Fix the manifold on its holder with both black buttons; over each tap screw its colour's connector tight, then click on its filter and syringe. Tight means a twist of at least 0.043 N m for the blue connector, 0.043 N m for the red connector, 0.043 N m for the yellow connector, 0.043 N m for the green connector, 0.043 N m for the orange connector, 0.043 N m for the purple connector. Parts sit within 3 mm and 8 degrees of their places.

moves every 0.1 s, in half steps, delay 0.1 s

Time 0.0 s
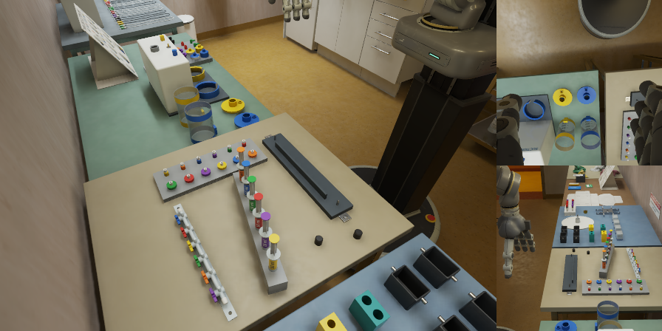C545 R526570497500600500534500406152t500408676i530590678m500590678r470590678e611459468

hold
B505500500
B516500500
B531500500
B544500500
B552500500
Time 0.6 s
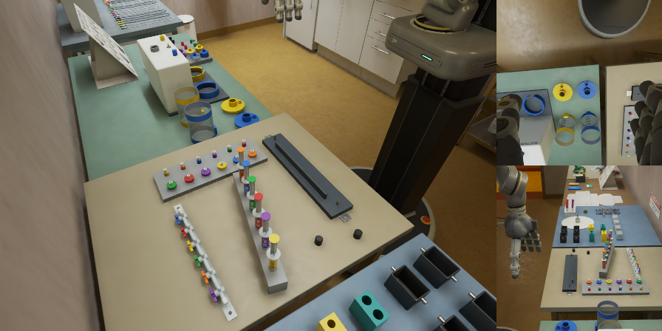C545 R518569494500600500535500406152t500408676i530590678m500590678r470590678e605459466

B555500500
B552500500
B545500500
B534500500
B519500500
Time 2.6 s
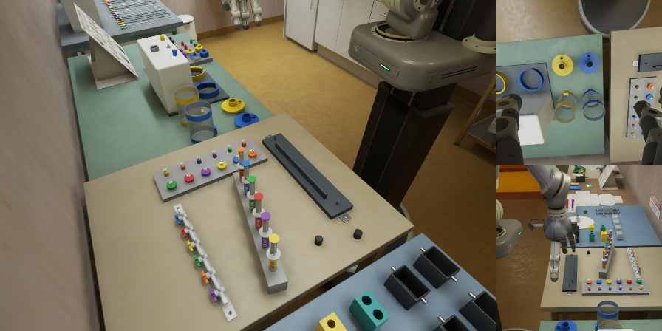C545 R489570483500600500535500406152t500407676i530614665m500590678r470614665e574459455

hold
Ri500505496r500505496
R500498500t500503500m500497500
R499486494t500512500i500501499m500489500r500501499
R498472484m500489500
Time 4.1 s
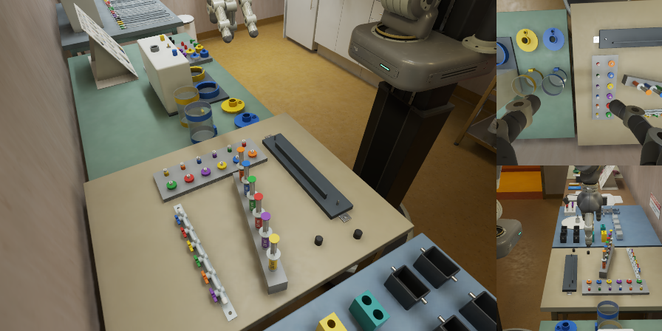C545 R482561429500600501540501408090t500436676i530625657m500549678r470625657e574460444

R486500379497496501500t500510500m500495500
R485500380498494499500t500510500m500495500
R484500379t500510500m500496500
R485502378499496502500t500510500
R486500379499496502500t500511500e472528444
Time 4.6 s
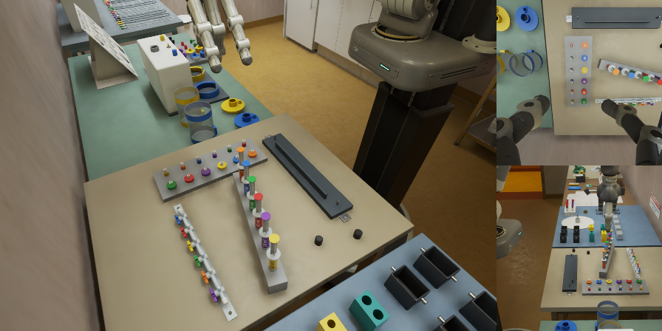C545 R478561395501600501543500410068t500449676i530625657m500540678r470625657e565466432

R488500380499494502500t500501499i500499501m500495499r500499501
R486500379t500507499i500495504m500487498r500495504
R484500379497496501500t500501500i500501500m500499500r500501500
R484500379497496501500t500509499i500498502m500493499r500498502
R485504380499496502500t500503500i500503498m500507501r500503498
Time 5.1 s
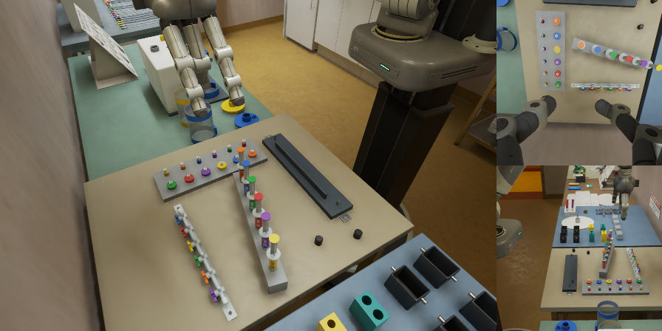C545 R474561364500600500547500412054t500456676i530623658m500533677r470623658e557475418

R486522386499496502500
R487546396497496501500
R487576417499496502500
R491600441
R493614460497498501500
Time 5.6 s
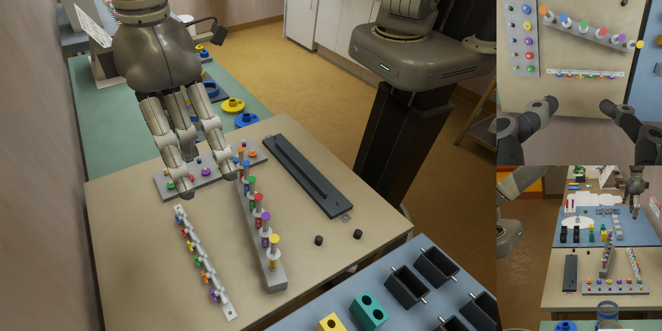C545 R470577334500600501549501413057t500459676i530625657m500539678r470625657e545499398

R494618472
R497616483
R498612489e492540480
R499600494
R498588499
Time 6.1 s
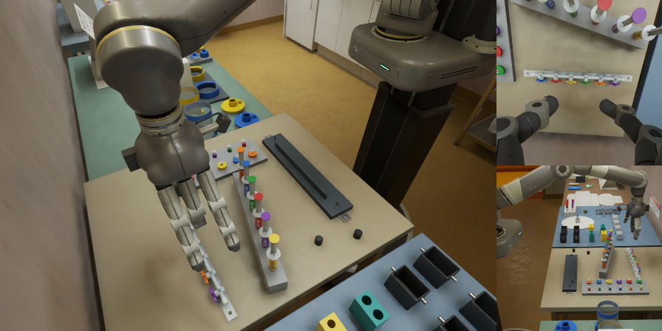C545 R470608329501600500550500413057t500459676i530625657m500539678r470625657e541513392

R496570502
R498556503
R499542502
R500528500
R500514500
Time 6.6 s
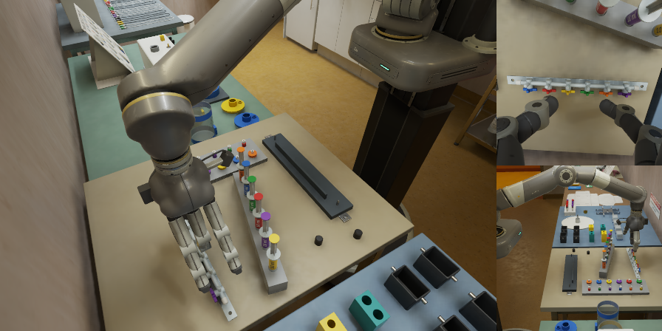C545 R470623329500600500550500413057t500459676i530625657m500539678r470625657e538519390

hold
hold
hold
hold
R499514502
R497532501502500501500
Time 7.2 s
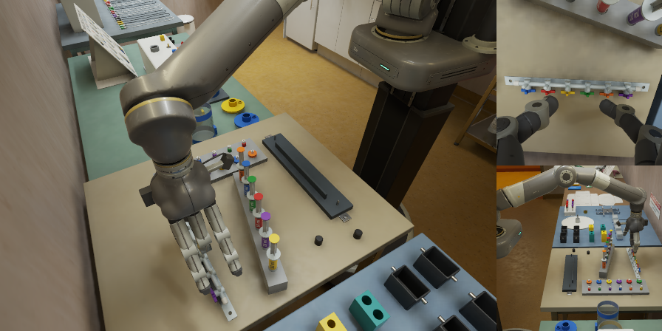C545 R470624329500600500550500413057t500459676i530625657m500539678r470625657e538520390

R497546501
R498550499
R499546502
R499540502
R500528500
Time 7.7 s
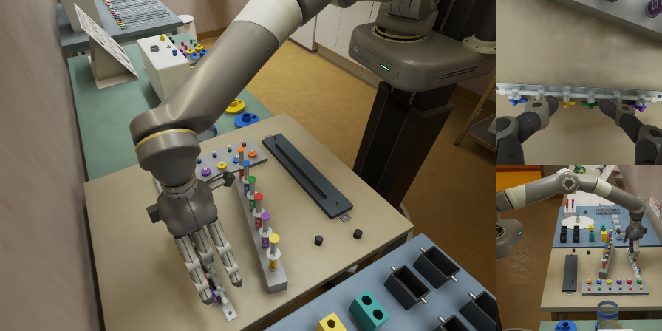C545 R469637329500600501550501413057t500459676i530625657m500539678r470625657e536528389

R502520501
R500508500
hold
hold
Rt500505500m500495500
hold
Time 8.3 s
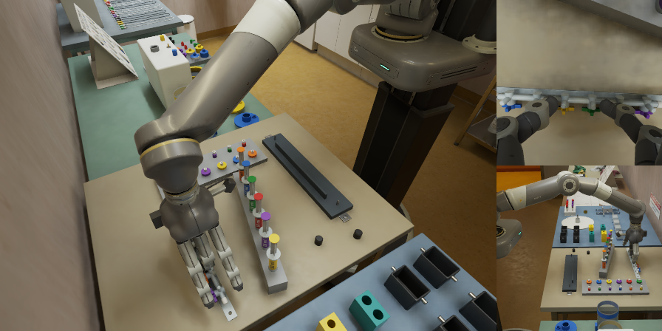C545 R469640329500600500550500413057t500459676i530625657m500539678r470625657e536529389

Rt500505500
Rt500505500m500495500
Rt500499500
Rt500499500m500496500
Rt500503499
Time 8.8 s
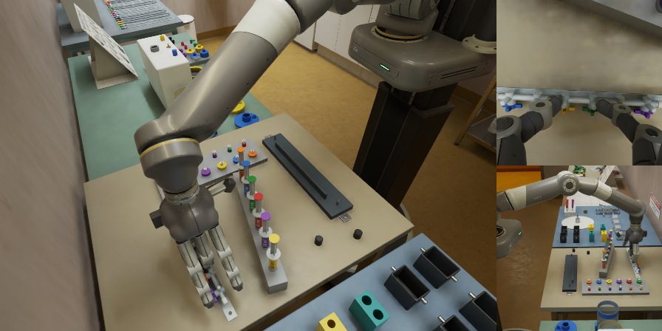C545 R469640329500600500550500413048t500462676i530625657m500533678r470625657e536529389

Rt500509498i500497503m500491498r500497503
Rt500514497i500492506m500485496r500492506
Ri500492507m500484495r500492507
R500492500t500513497i500492506m500483495r500492506
R500474500i500492506r500492506
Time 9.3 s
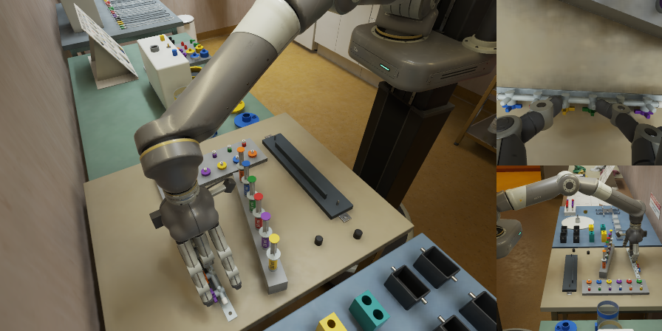C545 R469640329500600500550500413044t500465675i530618663m500532677r470618663e536529389

R502450501i500492506r500492506
R503430502500502500500i500492505r500492505
R506412506500508500500i500492505r500492505
R510396511500516500500
R518388519500528500500i500494503r500494503
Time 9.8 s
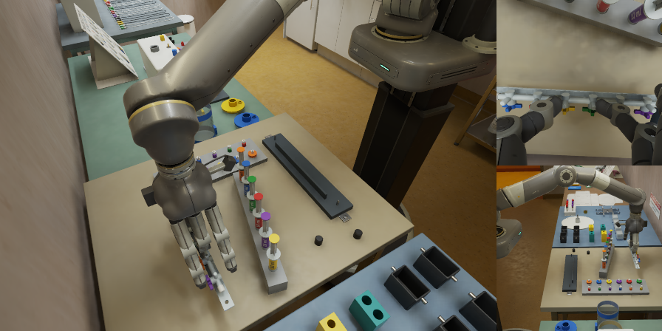C545 R470618330499600500544500410044t500465675i530605672m500532677r470605672e540514392

R531390530501542498500
R538410537501552498500t500512497i500495502r500495502e551416517
R543436540501558498500i500495502r500495502e554426516
R544460543501560498500e549438516
R542478545501560498500i500496502r500496502
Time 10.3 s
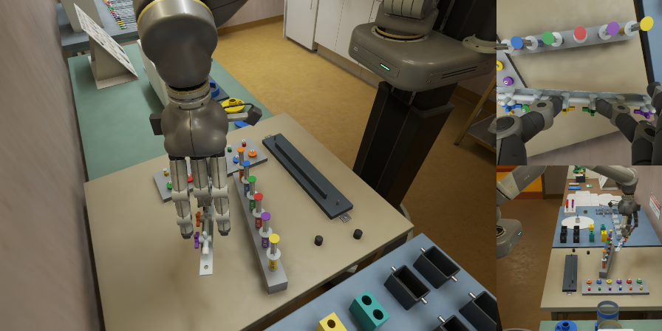C545 R481597340499600500496500400044t500465675i530597675m500532677r470597675e554492397

R544490543501560498500
R545496541501562498500
R545498541500562500500
R544500543500560500500
R544500543501560498500
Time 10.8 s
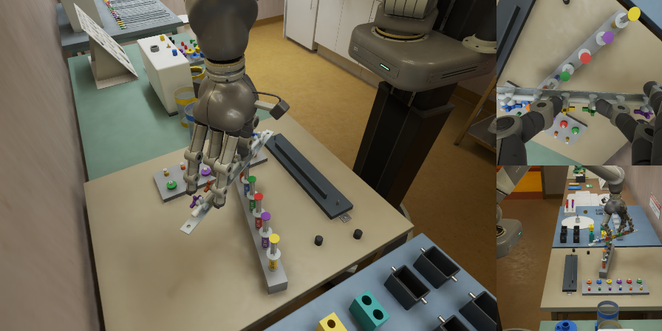C545 R492596351499600499445499416044t500465675i530595676m500532677r470595676e563482401

R542500542501560498500
R545498541501560498500
R544498543501560498500
R544500543500560500500
R544500543500560500500e544480512
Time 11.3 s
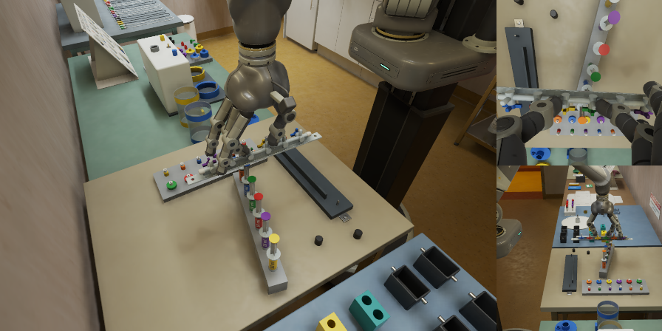C545 R504596363500600499408500462044t500465675i530595676m500532677r470595676e574474405

R544498543501560498500
R543498540501560498500
R542500542501560498500
R544500543503560499500
R545502541501560498500
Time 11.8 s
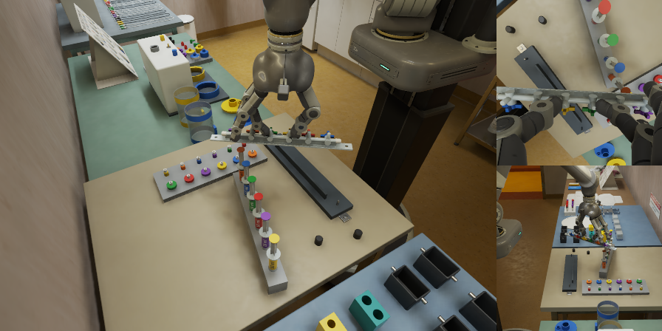C545 R518596376500600500403500526044t500465675i530595676m500532677r470595676e588466412

R545508541500560500500
R542518545500560500500
R544530543501560498500
R541550539501556498500
R536574536501552498500
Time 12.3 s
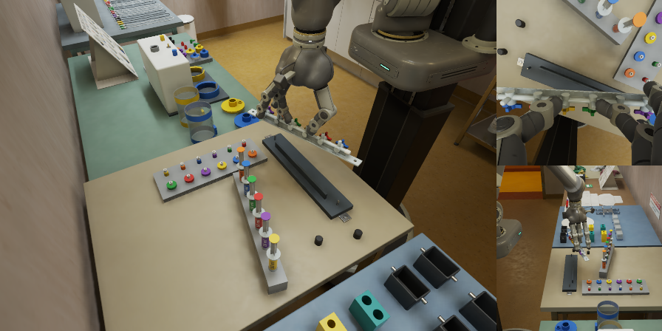C545 R530603387500600499433501574044t500465675i530595677m500532677r470595677e594464415

R527586528500540500500e490530443
R517586518502526501500e479536441
R510574511502514501500e468534450
R504562505e466530464
R502546501498502499500e470524476
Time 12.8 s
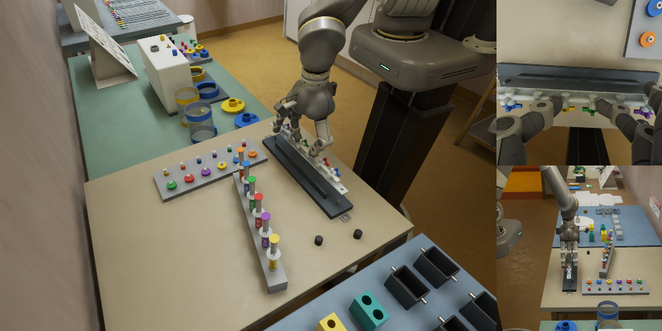C545 R534624392500600500452500588044t500465675i530594677m500532677r470594677e589471402

R502532501e477516485
R500518500
hold
R500500500
hold
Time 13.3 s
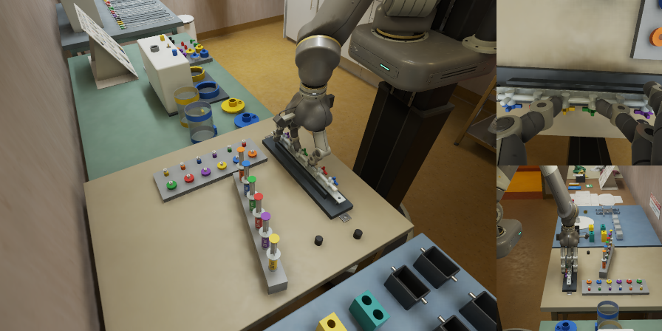C545 R535630392501600500453500588044t500465675i530594677m500532677r470594677e584476398

hold
R498500499
R498502496
R498504496500498500500
R498508499
R500508500
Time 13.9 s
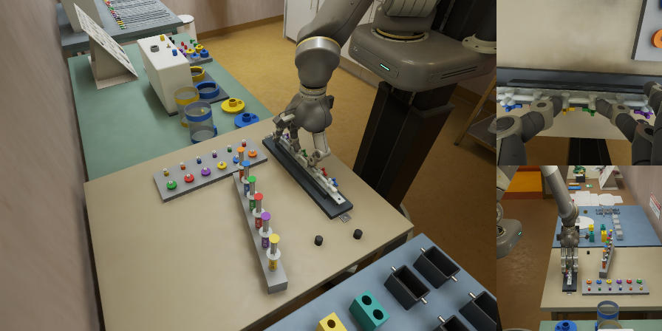C545 R534631391501600500452500588044t500465675i530594677m500532677r470594677e583477397

R500508500
R502510501
R502510501
R500510500
R500510500
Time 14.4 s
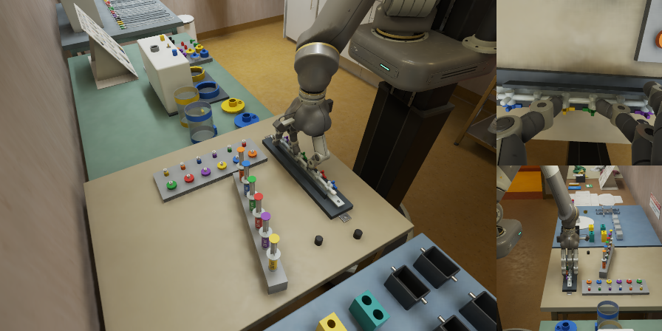C545 R534634392501600500452500588044t500465675i530594677m500532677r470594677e581478396

R500510500
R500508500
R500506500
R500500500
hold
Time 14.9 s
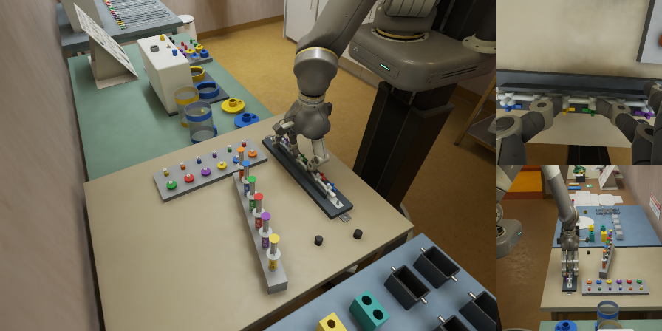C545 R534636391500600500452500588044t500465675i530594677m500532677r470594677e580479395

hold
hold
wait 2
R500500500500502500500t500507498m500488497
Rt500502500m500497500
R500498500500502500500t500499500m500501500
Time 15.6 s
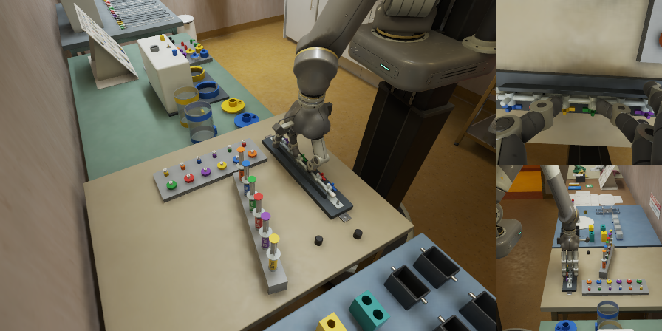C545 R534636391501600500453500588044t500465675i530594677m500533677r470594677e580479395

Rt500498500m500502500
R500498500t500497500m500503500
R500494500t500495500i500504498m500504500r500504498
R502482501i500516491m500504500r500516491
R503470499500498500500i500520488r500520488
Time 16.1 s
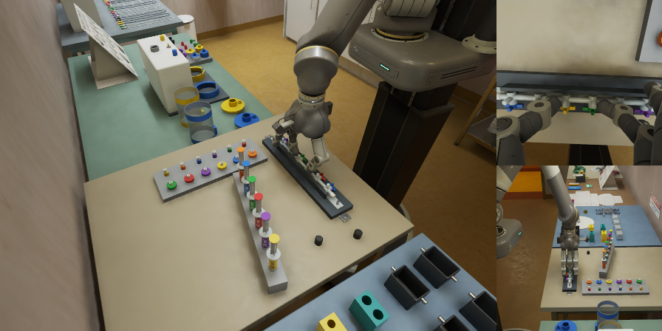C545 R534634391501600500453500588053t500461676i530596676m500537678r470596676e580479395

R506460487500490500500i500516490r500516490
R514454468500480500500i500514490r500514490
R527464441502462501500i500510492r500510492
R541478419502446501500i500509493r500509493
R545490405500438500500
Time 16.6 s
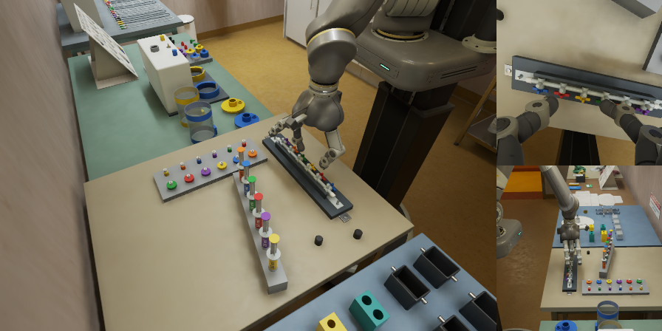C545 R539624382500600500434500576057t500459676i530621660m500539678r470621660e590473400

R548496402500436500500
R549500400500434500500
R550502401498434499500
R544508407498440499500
R538516420498448499500
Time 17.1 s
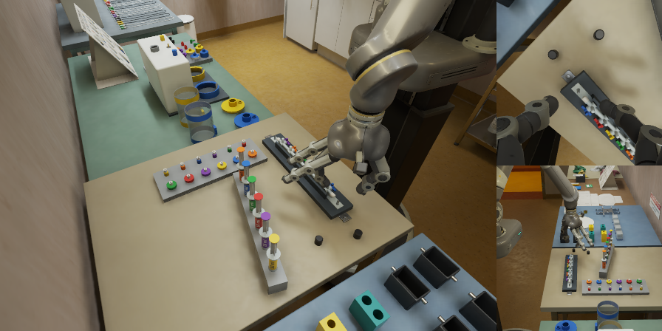C545 R553624352500600500401499517057t500459676i530625657m500539678r470625657e597477394

R532528433498456499500
R525536447500466500500
R515538467500478500500
R509538482497488501500
R504530493496494499500e497518483
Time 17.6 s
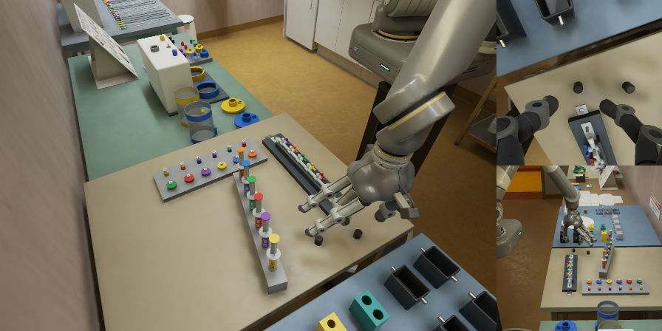C545 R559633339500600501401500488057t500459676i530625657m500539678r470625657e597484386

R501522498e499514487
R500512500e496506495
Re497502498
R499498502500500500500
hold
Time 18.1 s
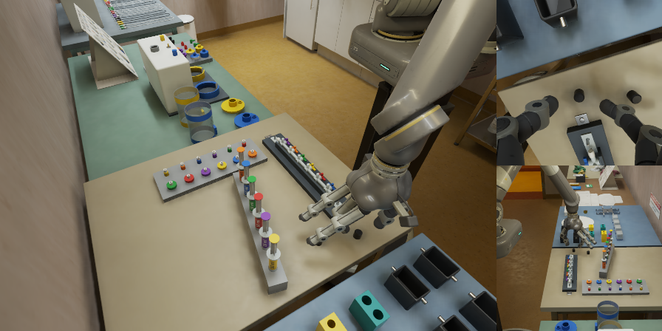C545 R560637339500600500401500486057t500459676i530625657m500539678r470625657e597487383

R500502500t500504500m500496500
R499512502t500512500m500489500
R499520502m500489500
R500526500t500501500m500499500
R500526500t500505499i500497502m500492498r500497502
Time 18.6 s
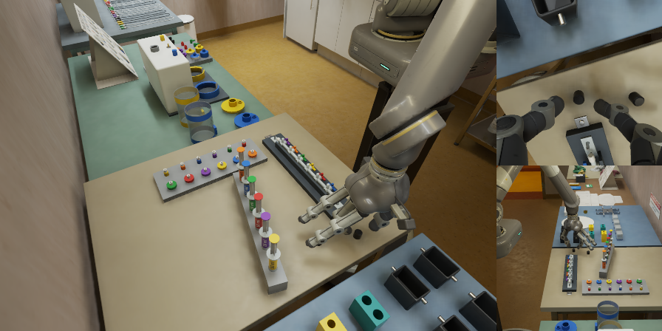C545 R560641339500600500401500486038t500468676i530625657m500530678r470625657e595489381

R500520500t500503500i500500499m500497500r500500499
R500514500500500500500i500501499r500501499
Rt500503500i500502499m500497500r500502499
Rt500510497i500498503m500485495r500498503
Rt500503499i500499501m500496499r500499501
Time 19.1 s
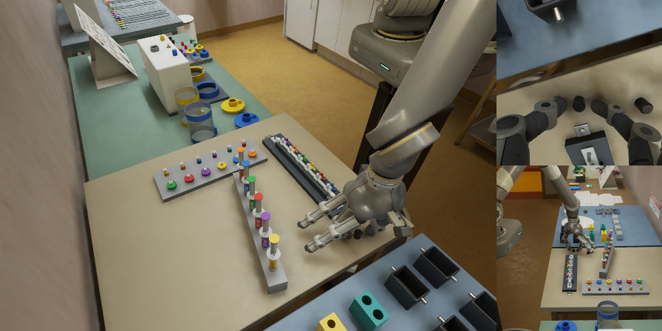C545 R560644339500600500401500486030t500471675i530625656m500525677r470625656e595492379

Rt500509498i500496503m500489497r500496503
Rt500496502i500502498m500508503r500502498
Rt500501502i500502498m500501503r500502498
Rt500500501i500502498m500500501r500502498
Rt500513496i500495504m500480493r500495504
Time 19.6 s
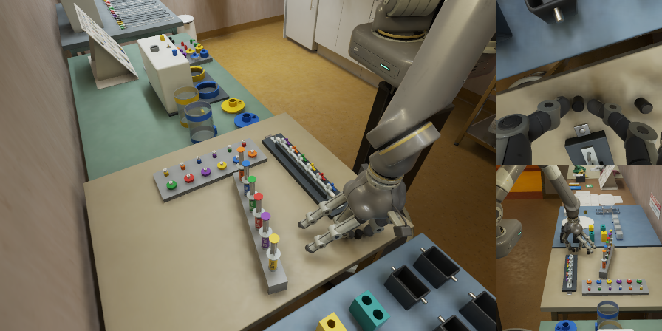C545 R560644339500600500401500486021t500476676i530624657m500520678r470624657e595492379

Rt500502500i500501500m500499500r500501500
Rm500502501
Rt500510497i500498502m500486495r500498502
Rt500520491i500493506m500469484r500493506
Rt500525488i500493506m500464480r500493506
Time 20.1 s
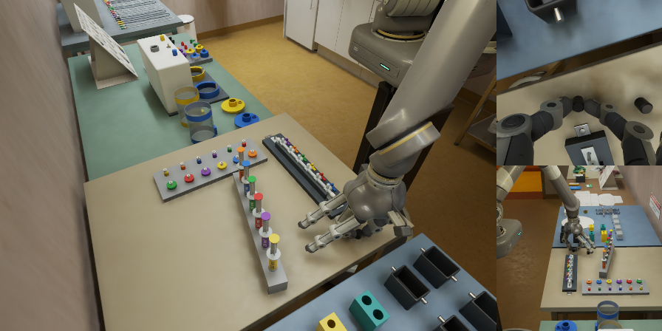C545 R560644339500600500401500486012t500480675i530621660m500515676r470621660e595492379

R499494502i500492506r500492506
R499480502t500525488i500492506m500464480r500492506
R498464503500498500500i500492506r500492506
R495450511500496500500i500492505r500492505
R491446528500490500500i500492505r500492505
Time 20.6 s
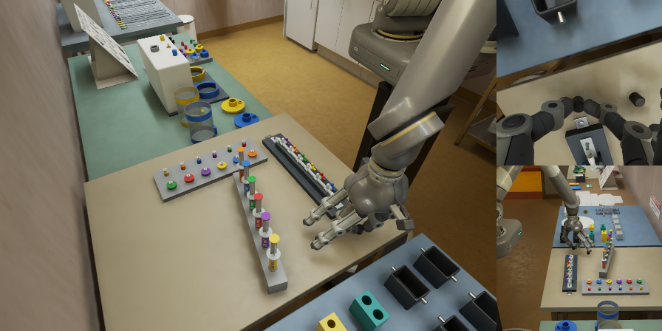C545 R559638339500600500401500485011t500481674i530611668m500515676r470611668e595489382

R483454548500482500500
R476470563502478501500i500494504r500494504
R474490565503478499500
R480504556501480498500
R481514543500484500500i500500499r500500499
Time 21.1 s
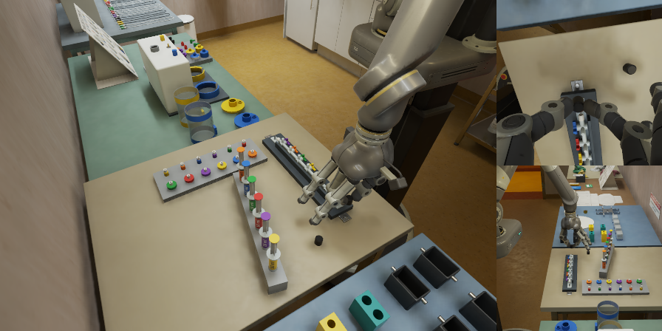C545 R554630354500600500405500468011t500481674i530601674m500515676r470601674e591478393

R489520528502490501500
R497520512i500500499r500500499
R501516503i500496502r500496502
R500508500500500500500i500494503r500494503
hold
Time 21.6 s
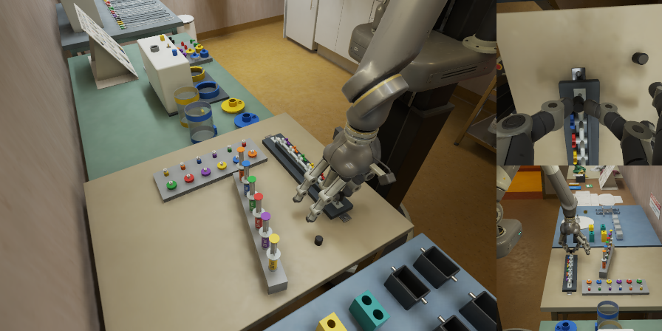C545 R552635359500600500408500462011t500481674i530598675m500515676r470598675e586479393

hold
hold
R498502499496500502500
R497506501495500504500
R499508502498500503500
R500510500
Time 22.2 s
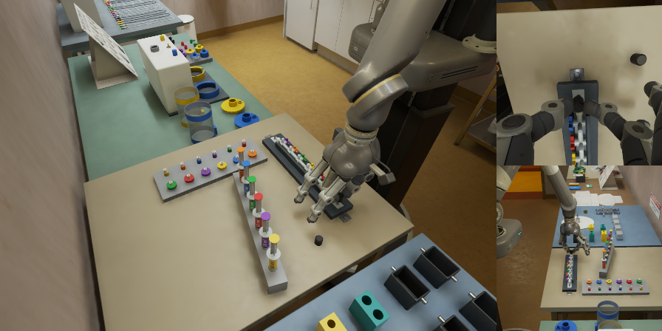C545 R552635359498600498408497462011t500481674i530595676m500515676r470595676e586479393

R500510500
R499510502
R501510503
R500510500
R500510500
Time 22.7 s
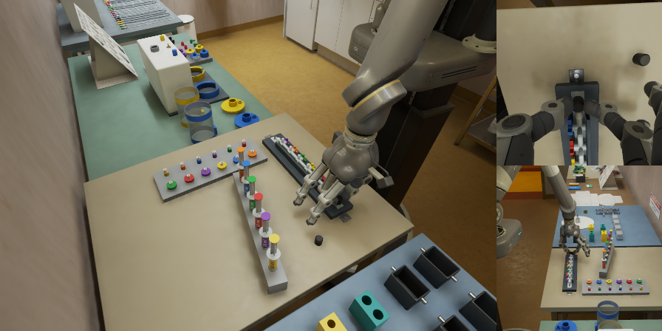C545 R552638359497600498408497462011t500481674i530595676m500515676r470595676e585481391

R500510500
R500512500
R500516500
R500518500
R500522500
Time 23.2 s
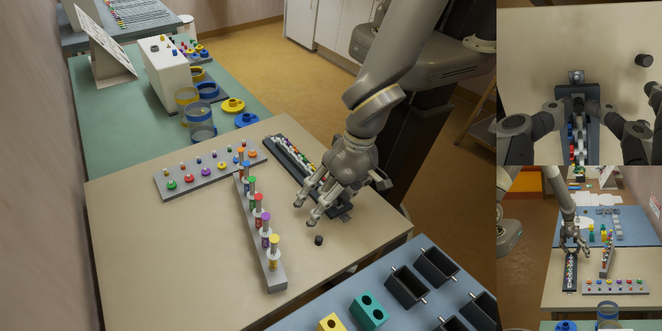C545 R552640359497600498408497462010t500481674i530595676m500515676r470595676e584482390

R499526502
R499528502
R500524500
R498502499500500500500
hold
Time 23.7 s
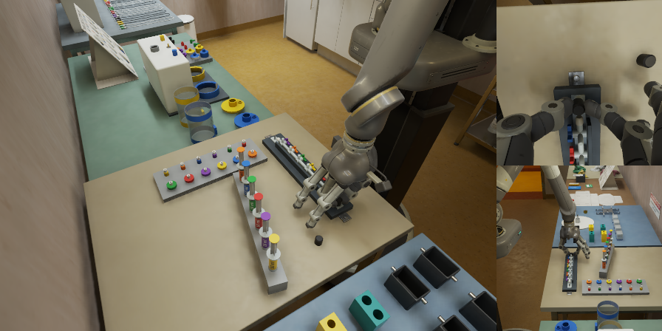C545 R552641359497600498408497462010t500481673i530595676m500514675r470595676e583483390

hold
R500504500
hold
hold
R500500500t500523490i500499500m500467483r500499500
R500496500t500517493i500498501m500475488r500498501
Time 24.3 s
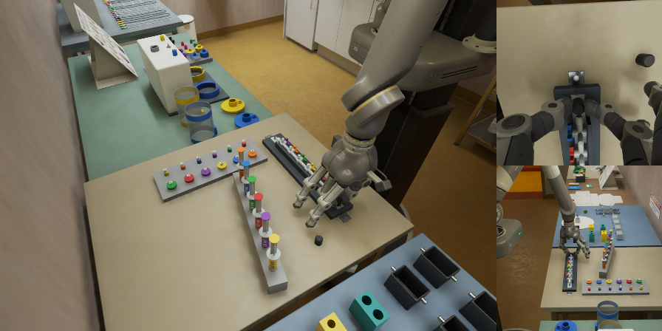C545 R552640359497600498407496462010t500481674i530595676m500514675r470595676e584482390

R500494500t500513496m500482493
R500494500t500510497i500499500m500486495r500499500
R500494500t500508497m500489496
Rt500507498i500501500m500490497r500501500
Rt500506498m500492497
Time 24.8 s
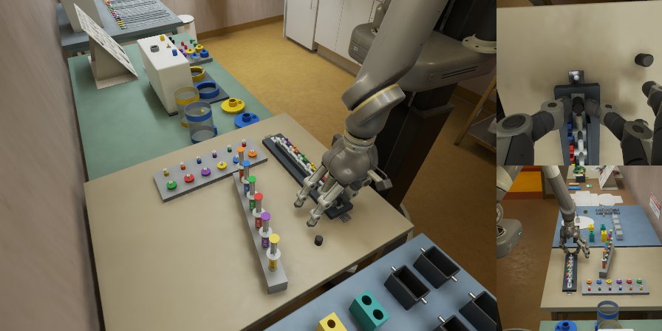C545 R552640359497600498408497462012t500479675i530593677m500515677r470593677e584482391

Ri500501500m500493497r500501500
Rt500504498m500495498
Rt500502499m500498499
R500496500500502500500t500499500m500501500
Rt500498500m500502500
R500494500t500497500m500503500
R500484500t500496500m500504500
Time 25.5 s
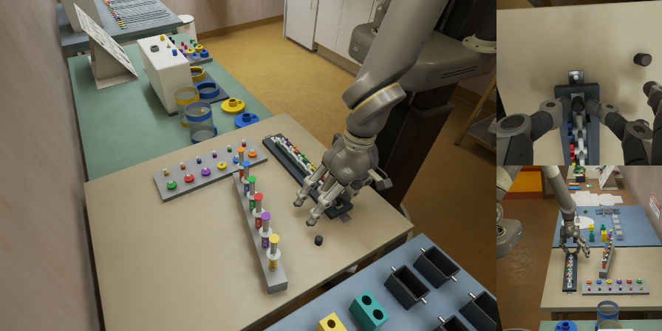C545 R552639359497600498407497463017t500477676i530594677m500517677r470594677e584481391

R500470500500502500500t500495500i500515492m500506501r500515492
R494464491501514498500t500497500i500521488m500506501r500521488
R487466480501530498500i500521487r500521487
R479478467499548497500i500514490r500514490
R474488459499560497500i500510492r500510492
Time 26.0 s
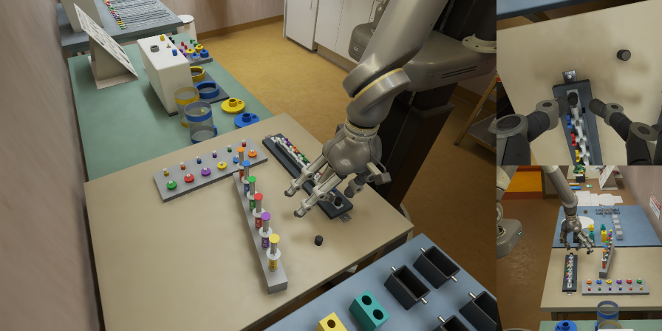C545 R550631355498600498402497479028t500473676i530615665m500524678r470615665e589478394

R470494454499566497500i500507494m500501500r500507494
R470498451501568498500
R472502455501566498500
R474506459499560497500i500501499r500501499
R475508465498552499500i500501499r500501499
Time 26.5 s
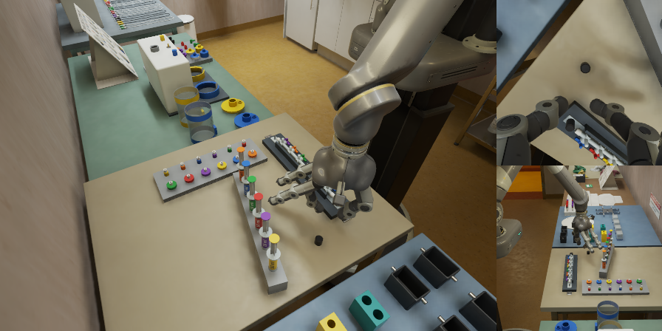C545 R541630342500600500412500547029t500473676i530624658m500525678r470624658e593488383

R479510470500544500500
R486516474500536500500
R487520480500528500500
R490522489500518500500
R495520497500510500500
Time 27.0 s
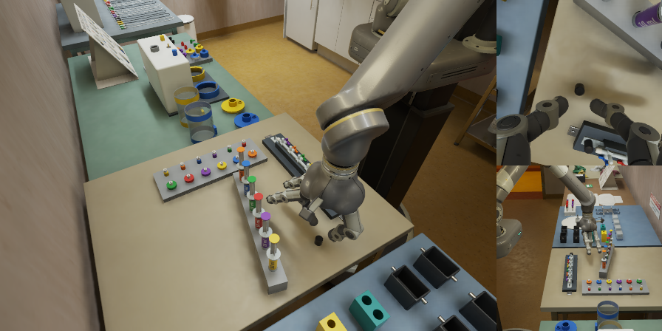C545 R537635335501600500431500572029t500473676i530625657m500525678r470625657e594496376

R498512499
hold
hold
hold
R500510500499500502500
R499522502
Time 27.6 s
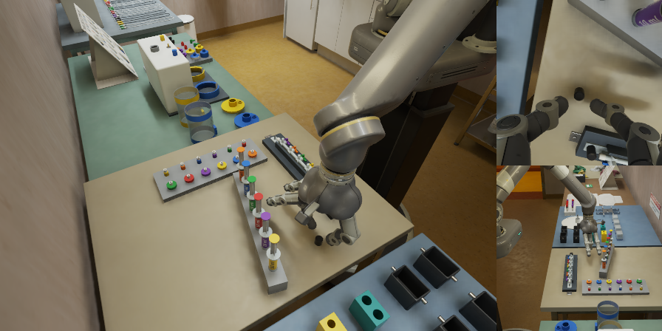C545 R537637335500600500432500573029t500473676i530625657m500525678r470625657e594498375

R499528502
R500526500
R500520500
R500514500
R500508500
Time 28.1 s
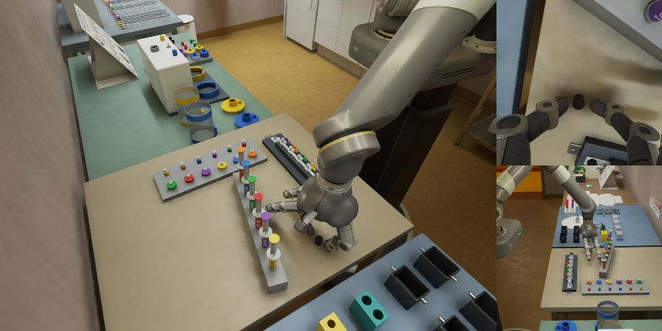C545 R536644335500600500432500573029t500473676i530625657m500525678r470625657e592502373

hold
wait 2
Rt500505500m500495500
hold
Rm500495500
Rt500505500m500495500
